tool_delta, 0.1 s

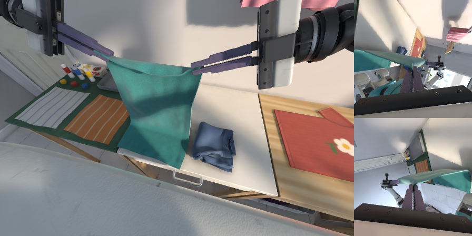R 49 158 260, -86 42 27, 25 83 -49, 4. L -188 158 321, 89 43 -18, 46 -83 31, 4. Base. Head 14 54. Camera 1283, 0 81 58, 100 0 0

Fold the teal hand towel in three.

R529509510495502499502 L529491511504502501502 B500500500
